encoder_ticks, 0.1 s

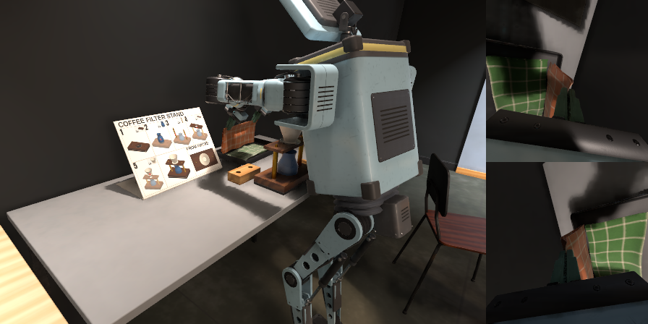R joints 111 26 -107 73 -104 51 -46, 685 -154 155, 49 11 -87, -85 -17 -50, 2. L joints 105 14 -97 78 -122 76 -7, 631 66 153, 49 11 -87, 85 18 50, 2. Torso joints 466. Base. Camera -535 931 531, 72 -60 -36, -63 -78 4
3311,2344,834,2880,868,2633,1524,2,3245,2208,942,2937,660,2912,1964,2,466,0,0,2048

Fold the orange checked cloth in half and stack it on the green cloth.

3294,2362,820,2919,826,2615,1566,3,3223,2210,928,2966,633,2910,2002,3,466,0,0,2048
